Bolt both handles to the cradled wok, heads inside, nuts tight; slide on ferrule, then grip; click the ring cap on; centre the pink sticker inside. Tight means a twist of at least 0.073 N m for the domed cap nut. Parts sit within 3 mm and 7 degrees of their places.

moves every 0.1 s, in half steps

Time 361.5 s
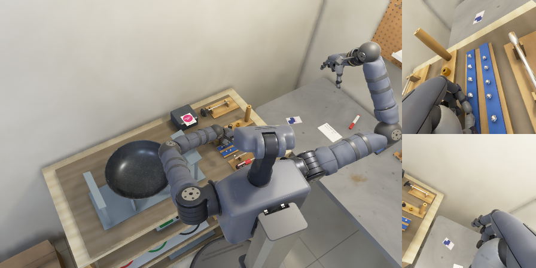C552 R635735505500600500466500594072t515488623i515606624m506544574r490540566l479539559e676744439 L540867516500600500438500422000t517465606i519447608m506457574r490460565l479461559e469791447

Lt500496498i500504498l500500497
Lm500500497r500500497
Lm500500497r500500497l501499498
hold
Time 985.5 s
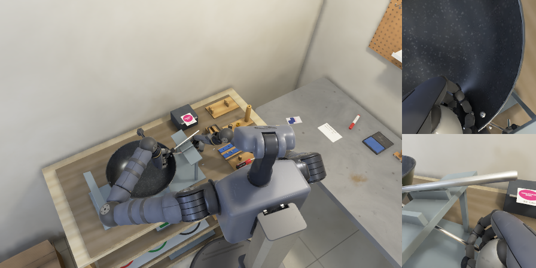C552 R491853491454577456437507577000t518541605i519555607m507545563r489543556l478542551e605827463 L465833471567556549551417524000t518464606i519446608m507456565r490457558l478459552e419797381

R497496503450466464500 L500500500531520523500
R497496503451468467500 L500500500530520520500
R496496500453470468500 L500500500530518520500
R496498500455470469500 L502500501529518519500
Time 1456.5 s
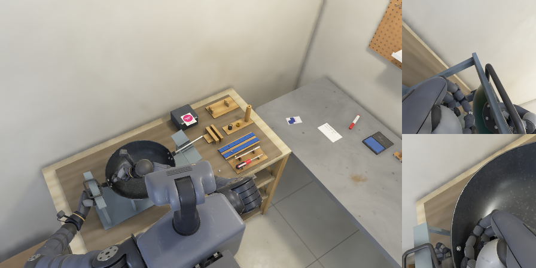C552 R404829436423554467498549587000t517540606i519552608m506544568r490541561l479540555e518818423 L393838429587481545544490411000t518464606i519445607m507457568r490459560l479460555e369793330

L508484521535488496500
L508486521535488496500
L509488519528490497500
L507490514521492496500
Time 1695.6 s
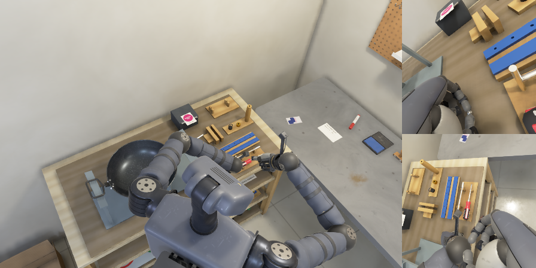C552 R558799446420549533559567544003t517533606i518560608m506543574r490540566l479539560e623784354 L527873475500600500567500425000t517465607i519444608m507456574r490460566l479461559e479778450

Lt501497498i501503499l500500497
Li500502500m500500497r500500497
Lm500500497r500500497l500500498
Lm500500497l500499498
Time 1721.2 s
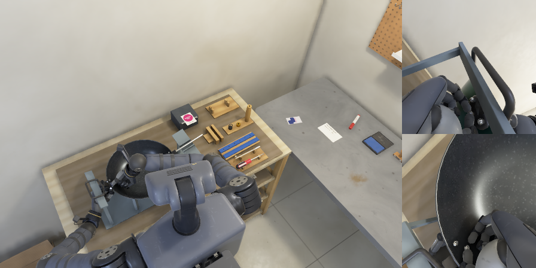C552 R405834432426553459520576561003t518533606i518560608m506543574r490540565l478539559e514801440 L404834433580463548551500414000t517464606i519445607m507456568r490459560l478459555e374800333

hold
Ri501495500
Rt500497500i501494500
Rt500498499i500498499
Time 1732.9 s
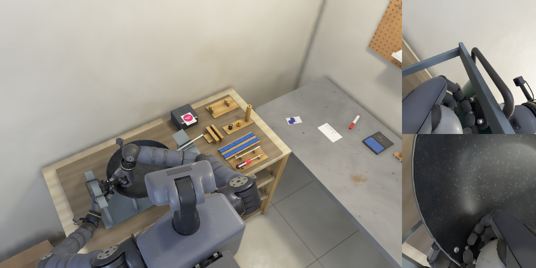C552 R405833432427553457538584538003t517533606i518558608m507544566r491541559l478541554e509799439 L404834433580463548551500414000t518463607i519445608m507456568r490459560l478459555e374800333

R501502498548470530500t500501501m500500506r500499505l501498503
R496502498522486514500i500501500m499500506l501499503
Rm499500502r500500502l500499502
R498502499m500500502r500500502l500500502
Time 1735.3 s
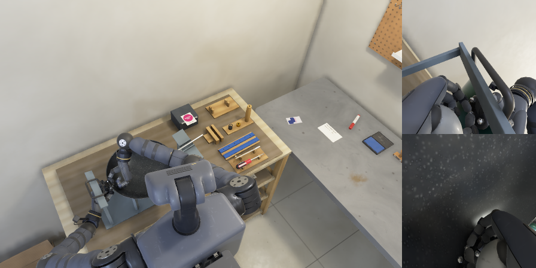C552 R404833431428551452568565466000t517536605i519555607m507544568r490541560l479540555e495795434 L404834433580463548551500414000t518463607i519445608m507456568r490459560l478459555e374800333

R500500500505498502500t501502499i500498499
R502500501528484517500t500501500i500499500e522506514
R503500503552468530500t500499500i500501500
R503502503568458539500t500497500i500502500
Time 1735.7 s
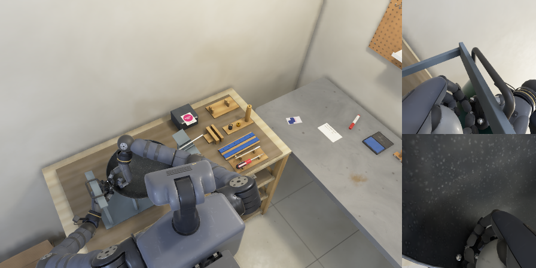C552 R405833432428552454563577489000t517536606i519555607m507544568r490541560l479540555e499797436 L404834433580463548551500414000t518463607i519445608m507456568r490459560l478459555e374800333

R502502501574454544500t500497500i500503499
R502500501576452545500t500498500i499504500m500500501r500500501l500500501
R502500501571456543500t500500501m500500502r500500502l500500502e562512517
R501502498548470530500i499502501
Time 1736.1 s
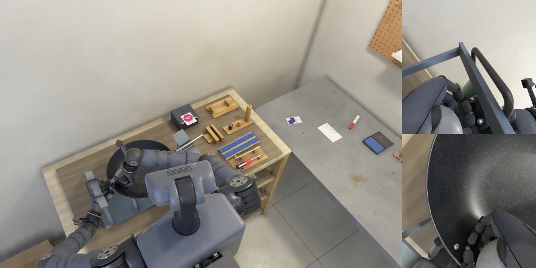C552 R405833432426552458528581551003t517533606i518559607m507544569r490541561l479540555e512800440 L404834433580463548551500414000t518463607i519445608m507456568r490459560l478459555e374800333

R499502497522486514500t501500501i500501501m500500502r500500502l500500502
R496500498506496505500m500500502r500500502
Ri500501500r500500502l500500502
Rm499500502r500500502
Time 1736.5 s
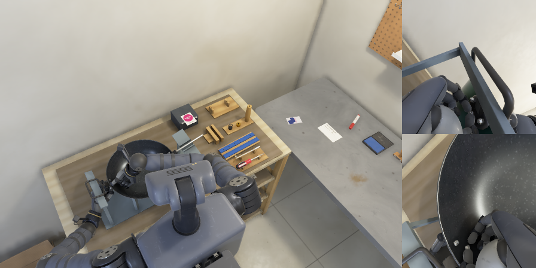C552 R405833432425552458519577561003t517534606i518560607m507544571r490541564l478540558e515801440 L404834433580463548551500414000t518463607i519445608m507456568r490459560l478459555e374800333

Rl500499501
Rt500503500i500497501m500499503r500499502l501499501
Rt500504500i500496501
Rt500504500
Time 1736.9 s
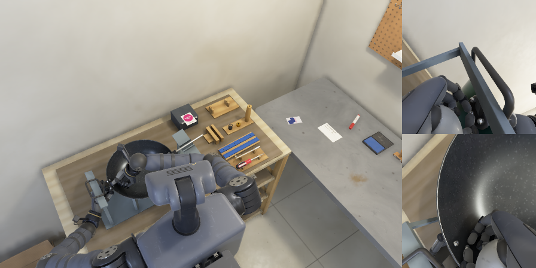C552 R404834432425552458519577561000t517536606i518558608m506543574r490540566l479539559e515801440 L404834433580463548551500414000t518463607i519445608m507456568r490459560l478459555e374800333

Rt500498500i501495500
Ri501495500
R499502502t500498500i500500499
Rt501503499i500500499m500500499r500500499
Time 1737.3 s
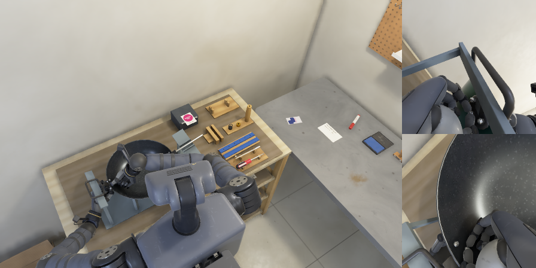C552 R404834432425552458519577561000t517534606i519554608m507543574r490540566l479539559e515801440 L404834433580463548551500414000t518463607i519445608m507456568r490459560l478459555e374800333

Rt501505498i500499499m500500497r500500497l500500498
R500500500495504496500t500503499i500497499
R500500500469520482500t500503499m500500497r500500497l500500497
R499498497439536464500i501496498m500500497r500500497
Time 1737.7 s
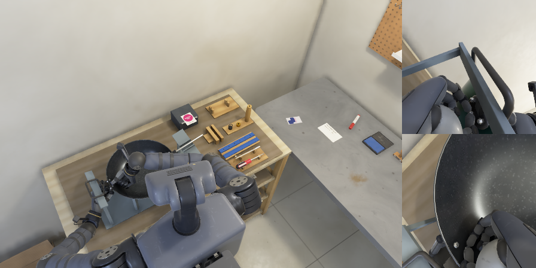C552 R405834432426552458527581552000t517536606i519555608m507543571r490540563l479539557e512801439 L404834433580463548551500414000t518463607i519445608m507456568r490459560l478459555e374800333

R497498497426544456500m500500497l500501498
R497498497422548454500r500501498l500501498e437478485
R499498497422548454500m500501498
R499496497429544457500
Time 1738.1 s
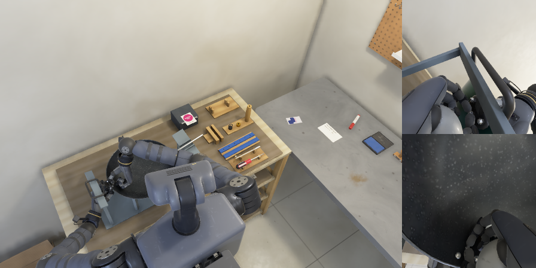C552 R404833432428551454562577488000t517536606i519555608m507543568r490541560l479540555e499797436 L404834433580463548551500414000t518463607i519445608m507456568r490459560l478459555e374800333

R499498497455526473500
R499500497483510490500
R499500497
hold
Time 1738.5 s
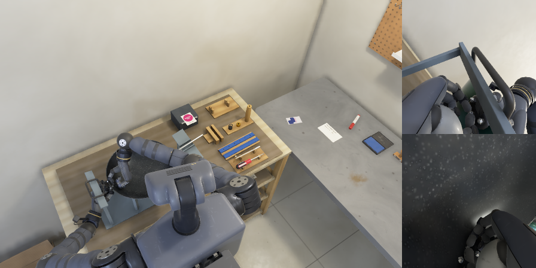C552 R404833431428551452568564466000t517536606i519554607m507544567r490541560l479540554e495795434 L404834433580463548551500414000t519463607i519445608m507456568r490459560l478459555e374800333

hold
R500500500528482517500i500497499
R504500502557464534500t500501500i500499500
R504502502571456543500t500499500i500501500
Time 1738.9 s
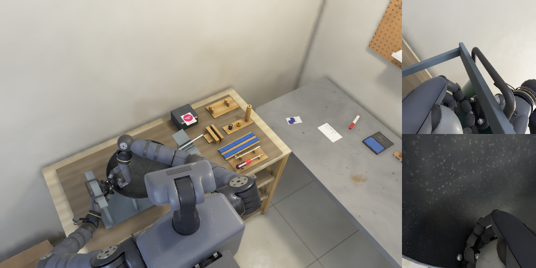C552 R404833432428552454563577489000t517536606i519554608m507544567r490541560l479540554e499797436 L404834433580463548551500414000t518463607i519445608m507456568r490459560l478459555e374800333

R504502502574454544500t500497500i500502500
R503502503576454545500t500496501i500503500e564512522
R501500503571456543500t500497500i500504500
R500500500549470528500t501500500i499504500m500500503r500500502l500500502
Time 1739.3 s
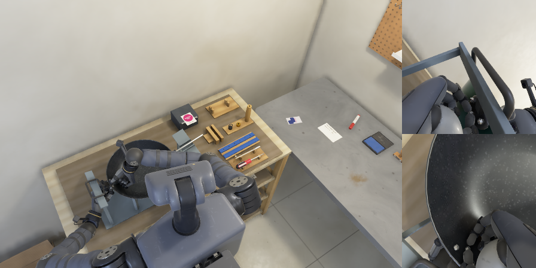C552 R405833432426552457528581551003t517533606i519557608m507544567r490541560l479540554e512800440 L404834433580463548551500414000t518463607i519445608m507456568r490459560l478459555e374800333

R497502497522486514500t500501500m500499504l500499502
R496502498506496505500t500501500m500499505r500500503l500499503
Ri500501500m500500502l500500502
Ri500502501m500500501r500500502l500500502
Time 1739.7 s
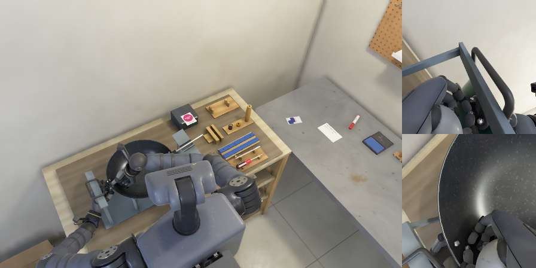C552 R404834432425552458519577561002t517534606i518559607m507543572r490541563l478539557e515801440 L404834433580463548551500414000t518463607i519445608m507456568r490459560l478459555e374800333

hold
Rt500504500i500498501m499500503r500500502l501499502
Ri500496501
R499500497
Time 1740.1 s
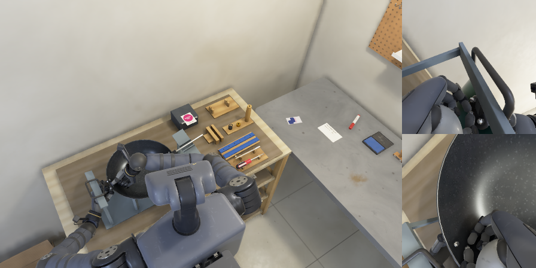C552 R404834432425552458519577561000t517536606i519558607m506543574r491541565l479539559e515801440 L404834433580463548551500414000t518463607i519445608m507456568r490459560l478459555e374800333

R499500497t500498500i500496500
Ri500495500
Rt501498500i500499500
Rt501502499i500499499m500500499l500501499
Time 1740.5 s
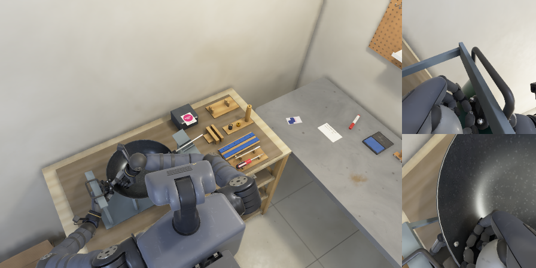C552 R404834432426552458519577561000t517534606i519554608m506543574r491541566l479539560e515801440 L404834433580463548551500414000t518463607i519445608m507456568r490459560l478459555e374800333

Rt501504499i501498498m500500497r499500497l500500498
R500500500495504496500t500504499l500500497
R500500500469520482500m500500497r500500497
R498498499441538465500i500497499m500500497r500500497l500500498 Lt499497498i500503499
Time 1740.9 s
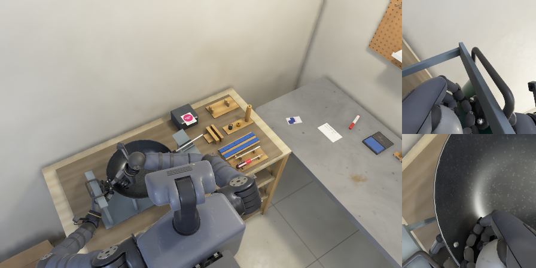C552 R404834432426552458527581551000t517536605i519554607m506543571r490540563l479539557e512801439 L404834433580463548551500414000t518463607i519445608m507456568r490459560l478459555e374800333

R499498497426546456500m500500497l500501498e436480486
R499498497422546454500r500501498
R499498497422546454500
R499498497429542457500t501503499m500501499l500501499
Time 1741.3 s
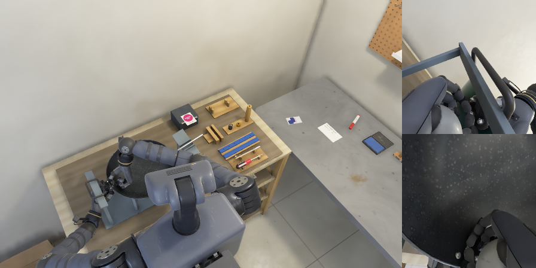C552 R404833432428552454563577488000t517536606i519554608m506543568r490541560l478540555e499797436 L404834433580463548551500414000t518464606i519445608m507456568r490459560l478459555e374800333

R499498497455526473500
R499498497484510491500
hold
hold
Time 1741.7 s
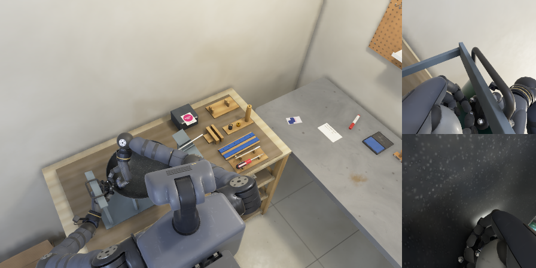C552 R404833431428551452569564466000t517536606i519554608m506544568r490541560l478541554e495795434 L404834433580463548551500414000t517464606i519445608m507456568r490459560l478459555e374800333

hold
hold
hold
R500500500528482517500t500501499i500498499
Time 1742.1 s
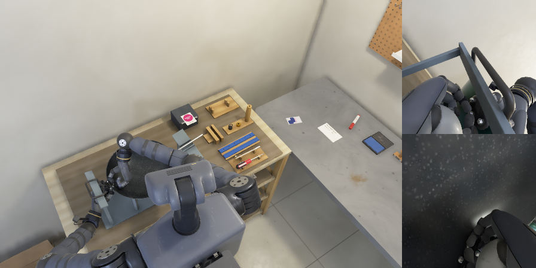C552 R404833431428551452568565466000t517536606i519554608m506544568r490541560l478541554e495795434 L404834433580463548551500414000t517464606i519445608m507456568r490459560l478459555e374800333

R502502501555466534500t500501500i500499500
R504502502570458540500t500498500i500502500
R503502503574454544500t500497500i500503500e562514523
R503502503576452545500t500496500i500504500
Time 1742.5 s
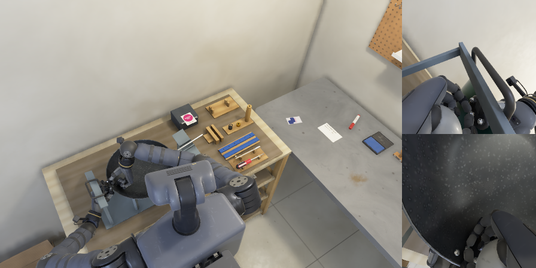C552 R404833432427552456548585521000t517535606i519556608m506544568r490541560l478541554e505799438 L404834433580463548551500414000t517463606i519445608m507456568r490459560l478459555e374800333

R504500502571456543500i499504500m500500501r500500501l500500501
R501500498548470530500t500499500i499503500m500500502 Lt501498500
R497502497522486514500t500501501m500500502r500499503l500500502
R496502498507496503500i500501500m500500502r500498503
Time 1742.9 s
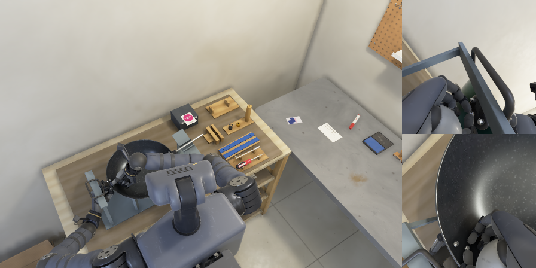C552 R405834432426552458519577560004t517533606i518560607m506544569r490541561l478541555e515801440 L404834433580463548551500414000t517463606i519445608m507456568r490459560l478459555e374800333

R498502499502500501500m500500502r500499503l500500502
Ri500501500m500500502
Rm500500502
Rt501500500i500501501m500500502l501499501
Rt501504500i500497501m500500503r500500502l501498502
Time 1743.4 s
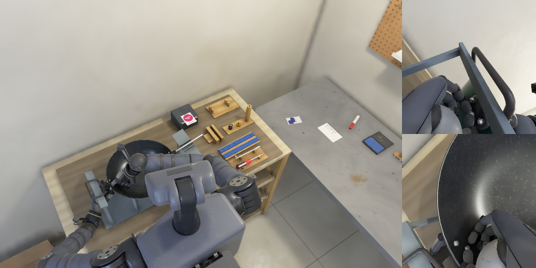C552 R405834432426552458519577561003t517533606i518560607m506544572r490540564l478540558e515801439 L404834433580463548551500414000t517463606i519445608m507456568r490459560l478459555e374800333

Ri500496501
Rt500504500i500495500
Rt500498500i501495500
Ri501495500
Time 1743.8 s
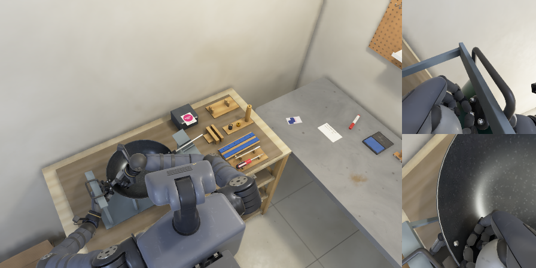C552 R404834432425552458519577561000t518536606i519555608m506544574r490540566l479539559e515801439 L404834433580463548551500414000t517464607i519445608m507456568r490459560l478459555e374800333

Rt500498500i500499500
Rt500503499i500499499m500500499r500500499
Rt500505498i500499498m500500497r500500497l500501498
R500500500495504498500t500505498i500497498l501500497
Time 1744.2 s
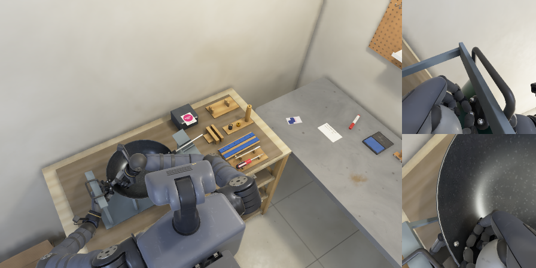C552 R404834432426552458519577561000t518535606i519554608m506544573r490540565l479539559e515801439 L404834433580463548551500414000t517464607i519445608m507456568r490459560l478459555e374800333

R500500500467520481500m500500497r500500497l501500497e472490498
R500500500439538464500t501503499m500500497r500500497l500500498
R498498499426546456500m500500497l500501498
R498498499422546454500m500500497r500501498
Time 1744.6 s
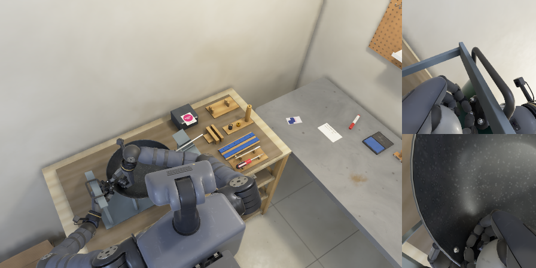C552 R404833432427552456547585522000t517536605i519554607m506544569r490540561l479540555e506799438 L404834433580463548551500414000t517464607i519445608m507456568r490459560l478459555e374800333

R499498497422546454500
R499498497429544457500
R499498497455528473500
hold
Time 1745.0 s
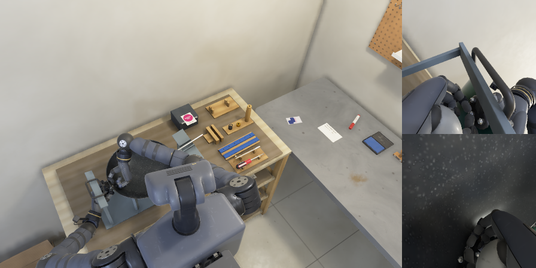C552 R404833431428551453568565467000t517536606i519553607m506544567r490541560l479540555e495796434 L404834433580463548551500414000t517464607i519445608m507456568r490459560l478459555e374800333

R499500497498500499500
hold
R498500499500500500500
hold
hold
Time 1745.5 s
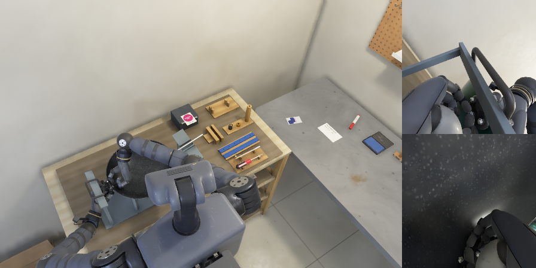C552 R404833431428551452569564466000t517536606i519553607m506544567r490541560l479540555e495796434 L404834433580463548551500414000t517464607i519446608m507456568r490459560l478459555e374800333

R502500501528482517500t501503499i500498499e523504513
R504500502555466534500t500501500i500499500 Lt501497499
R505502502569458542500t500499500i500501500
R504502502574454544500t500497500i500502500
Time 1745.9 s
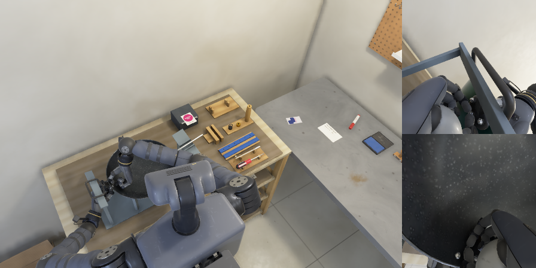C552 R405833432427552455556583504000t517535606i519554608m506544567r490541560l479540555e502798437 L404834433580463548551500414000t517464607i519445608m507456568r490459560l478459555e374800333

R503502503576454545500t500496500i500503499
R501500503571456543500e562510517
R501500498549470528500t500501500i499505500m500500502r500500502l500500502
R497502497522486514500t500501501i499504501m500499504r500499503
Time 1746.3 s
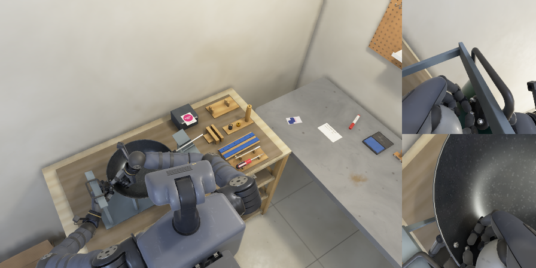C552 R405833432426552458522578558003t517532606i519558607m506544568r490541561l479540555e514801440 L404834433580463548551500414000t518463607i519445608m507456568r490459560l478459555e374800333

R496502498506496505500t500501500l500500503
Rm500499503r500500502
Rm500500502r500500502
Ri500502501l500499501
